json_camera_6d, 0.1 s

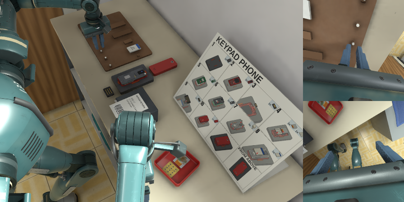R -29 174 646, 0 60 80, 21 78 -58, 110. L -224 -240 1168, 0 60 80, -88 38 -29, 15. Base. Camera 841, 0 -60 -80
{"right": {"position": [-0.029, 0.174, 0.646], "rotation": [0.977, -0.168, 0.131, 0.213, 0.783, -0.584], "gripper": 0.110}, "left": {"position": [-0.224, -0.240, 1.168], "rotation": [0.482, 0.699, -0.529, -0.876, 0.382, -0.294], "gripper": 0.015}, "base": [0.000, 0.000, 0.000]}

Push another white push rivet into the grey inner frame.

{"right": {"position": [-0.029, 0.174, 0.646], "rotation": [0.977, -0.168, 0.130, 0.213, 0.783, -0.584], "gripper": 0.110}, "left": {"position": [-0.224, -0.239, 1.170], "rotation": [0.483, 0.699, -0.527, -0.876, 0.383, -0.294], "gripper": 0.015}, "base": [0.000, 0.000, 0.000]}
